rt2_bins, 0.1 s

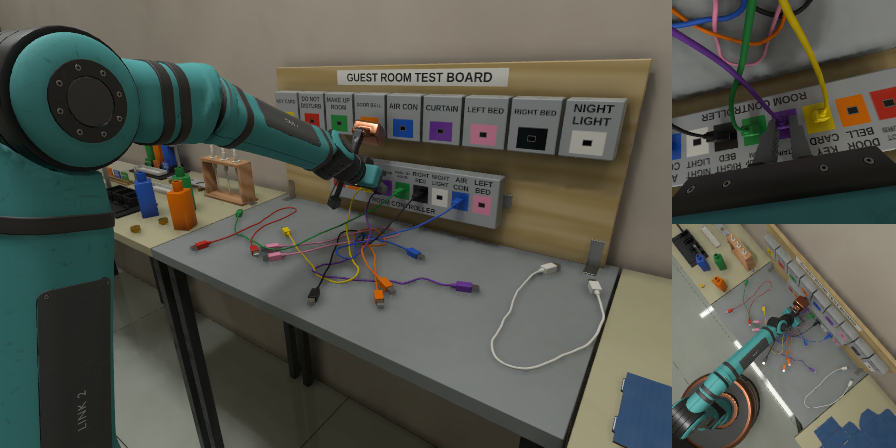R 814 405 113, 78 28 -57, -34 94 0, 16. Camera 208 -393 446, 47 79 -39, 85 -53 -5

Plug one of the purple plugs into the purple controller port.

0 128 128 128 128 128 128 255
